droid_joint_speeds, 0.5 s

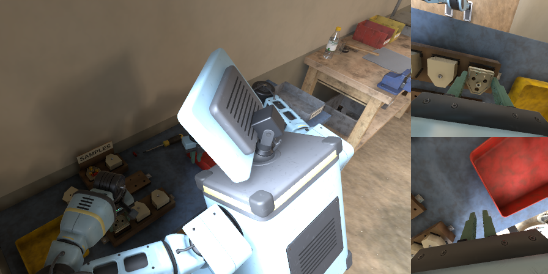R joints 122 21 -90 110 94 -90 107, 421 -36 99, 0 1 -100, -30 -95 0, 15. L joints 132 76 -106 130 -89 86 53, 377 340 70, 0 0 -100, 0 100 0, 53. Torso joints 391. Base. Camera -166 515 973, 52 -52 -68, -66 -75 7

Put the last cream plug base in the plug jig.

[0.00, 0.00, 0.00, 0.00, 0.00, 0.00, 0.00, 0.86, -0.04, 0.00, -0.02, 0.00, -0.05, -0.03, 0.01, 0.61, 0.000, 0.000, 0.000, 0.000]
